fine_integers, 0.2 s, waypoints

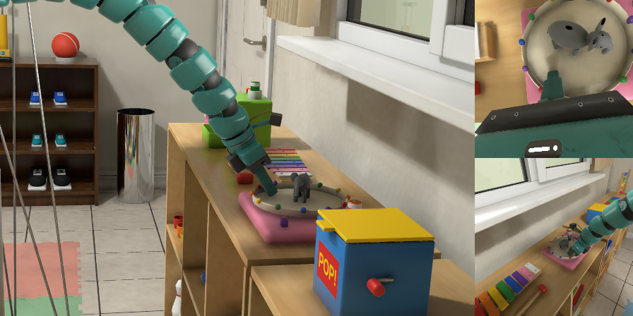R 696 189 52, 34 42 -84, 78 -63 0, 0. Camera 1508 -1204 523, -53 82 -24, 83 55 4
69641,18896,5249,-25316,-12082,-7433,0

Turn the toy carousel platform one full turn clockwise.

69821,22691,4936,-24917,-11851,-8009,0
